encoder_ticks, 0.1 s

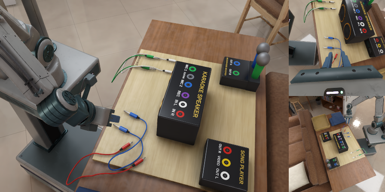R joints 76 24 54 114 21 58 44, 464 -103 191, 17 57 -80, 96 8 27, 28. Torso joints 500. Base. Camera 769 -446 845, -31 55 -77, 87 49 0
2917,2318,2662,3347,2283,2710,2551,28,500,0,0,2048

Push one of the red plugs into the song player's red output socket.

2878,2352,2601,3358,2322,2661,2678,28,500,0,0,2048
